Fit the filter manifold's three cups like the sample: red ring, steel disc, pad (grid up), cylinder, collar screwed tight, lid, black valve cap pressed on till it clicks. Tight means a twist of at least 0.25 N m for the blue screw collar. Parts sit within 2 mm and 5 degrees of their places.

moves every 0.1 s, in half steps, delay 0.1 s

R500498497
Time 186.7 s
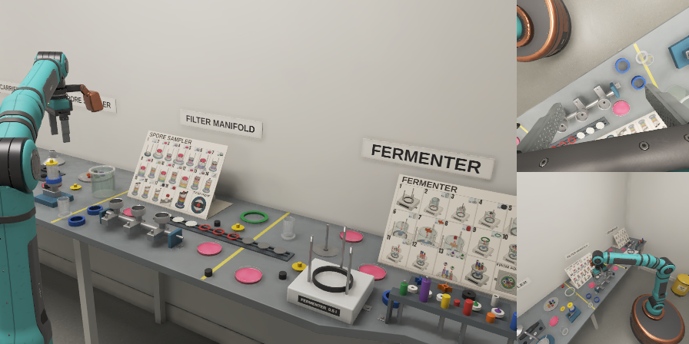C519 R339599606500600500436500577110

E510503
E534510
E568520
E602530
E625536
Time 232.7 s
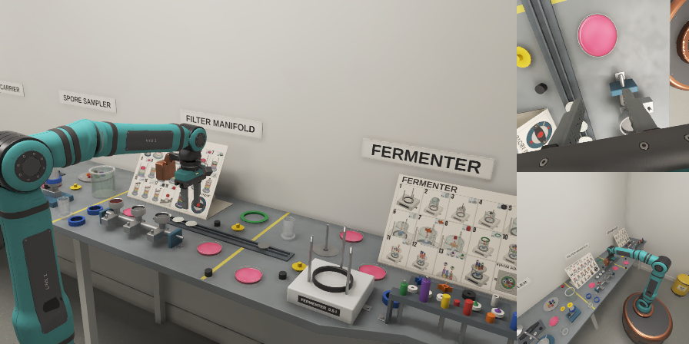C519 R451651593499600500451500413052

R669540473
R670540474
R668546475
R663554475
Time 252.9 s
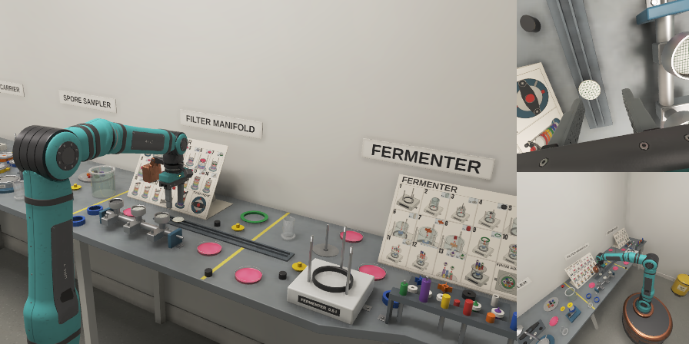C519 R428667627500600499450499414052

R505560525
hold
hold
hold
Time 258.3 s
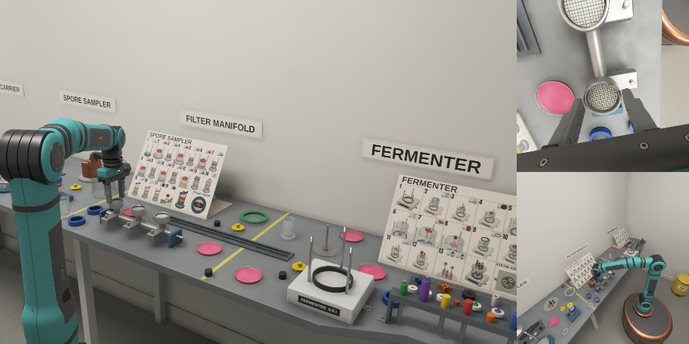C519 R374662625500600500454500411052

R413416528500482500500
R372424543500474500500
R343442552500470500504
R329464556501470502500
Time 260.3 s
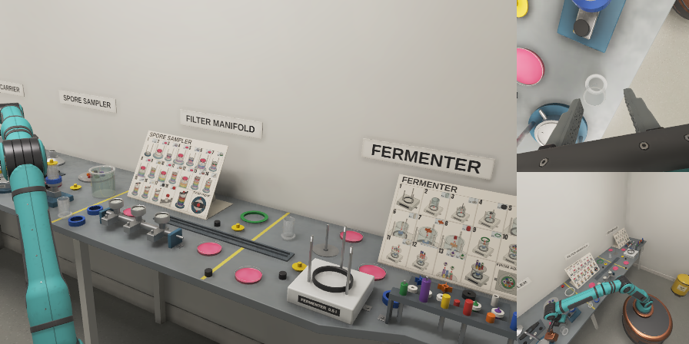C519 R260656678500600500510500400056

hold
hold
hold
hold
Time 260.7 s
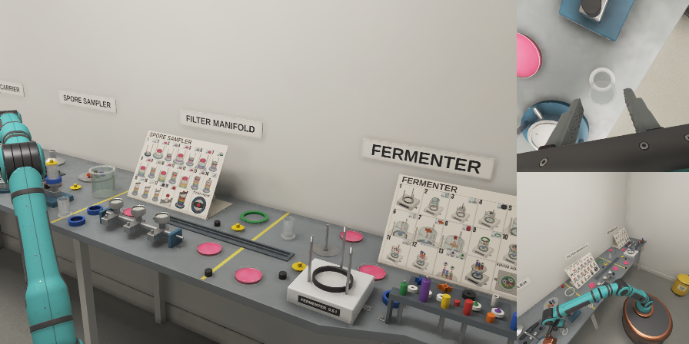C519 R257663681500600499513499401056

R500510498
R500522498
R498540498
R498550498
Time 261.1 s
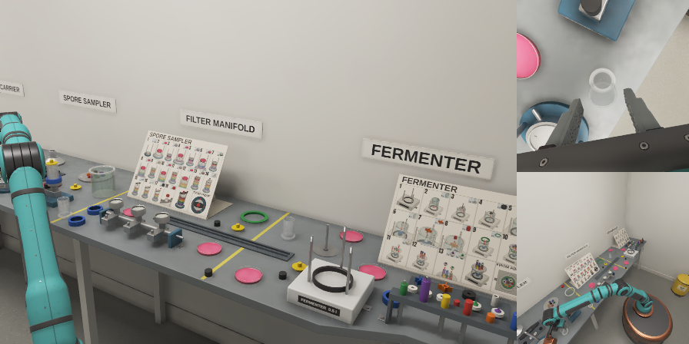C519 R257665681500600499513499401056

R498550498
R498542498
R498526498
R500512498502500502496
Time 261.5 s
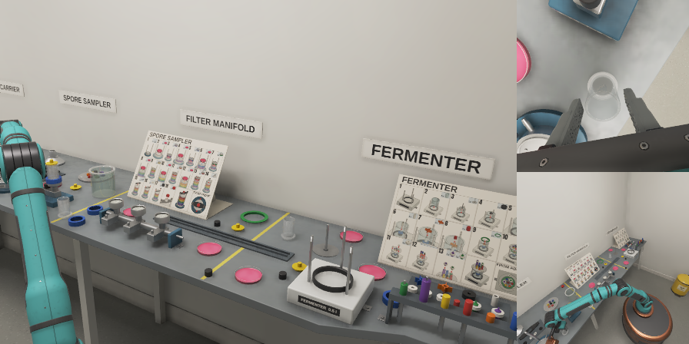C519 R256673681500600499512499401056

hold
R500496498502500500496
R500496498500500500500
R498498498500500500496
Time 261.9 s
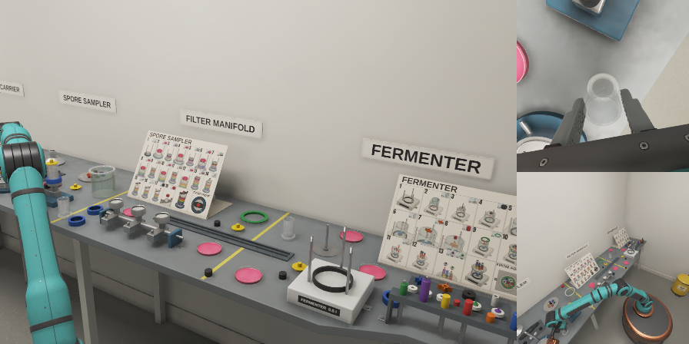C519 R257674681500600500512500401048

hold
R500496498500500500496
hold
R500496498500500500496
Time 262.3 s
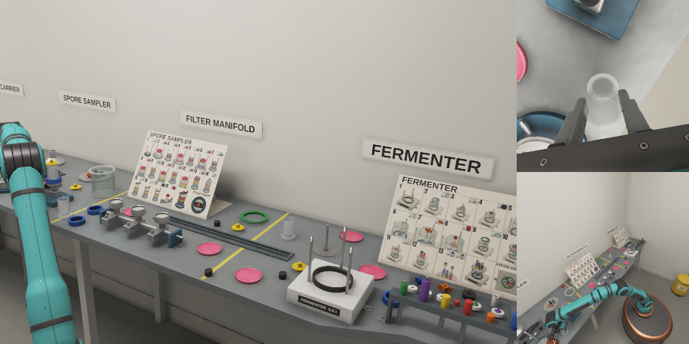C519 R256674681500600500512500401042

hold
R501492496
R501476494
R507452491
R526422473
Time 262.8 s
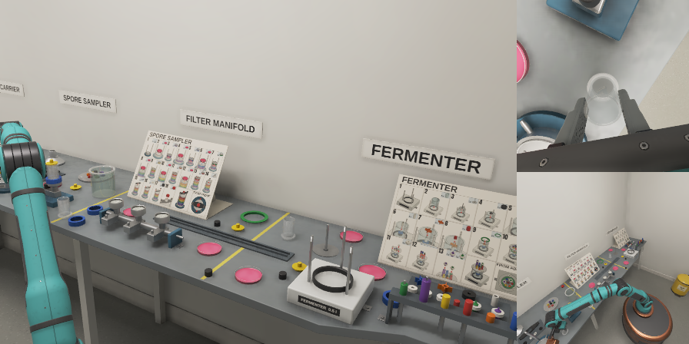C519 R257673681500600500512500401042

R550398454500502500500
R580390430
R602394414500504500500
R620410408
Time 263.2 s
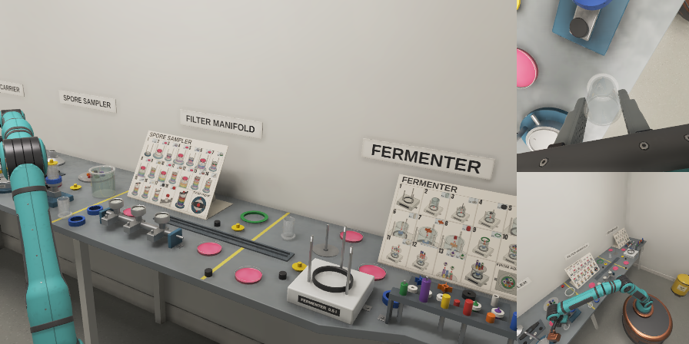C519 R265658674499600500512500401042

R632426407500504498500
R643442410500504498500
R648452412500506498500
R655460420
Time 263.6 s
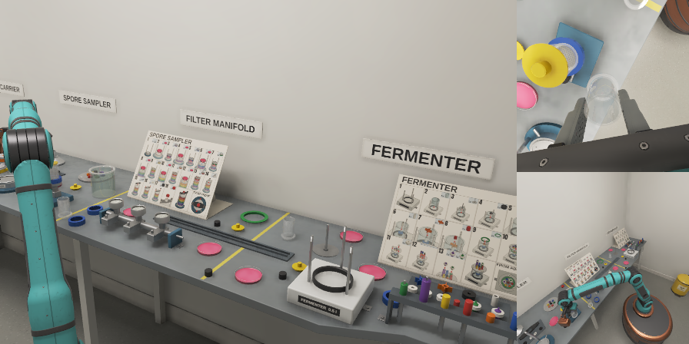C519 R286647660500600500510500400042

R658464425500506500500
R663466430
R664468433500506500500
R665468436
